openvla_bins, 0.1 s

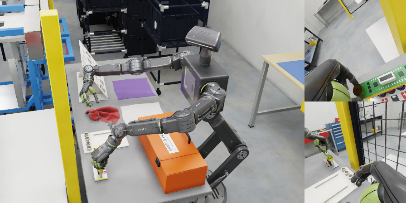R -346 8 1987, 52 85 -5, -61 32 -73, 40, tips 15 19 125, 24 74 125, 7 74 125, -10 40 66, -22 39 59. L -251 310 1629, -3 83 56, 91 -20 36, 10, tips 13 -29 124, 16 -64 125, 6 -44 69, -10 -40 61, -21 -39 55. Base. Camera 1257, 3 -83 -55

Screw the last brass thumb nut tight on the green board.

128 128 128 128 128 128 107 128 128 128 128 128 128 128 128 128 128 128 128 128 128 128 128 128 128 128 125 126 31 127 130 128 128 126 128 128 128 128 128 128 128 128 128 128 128 128 128
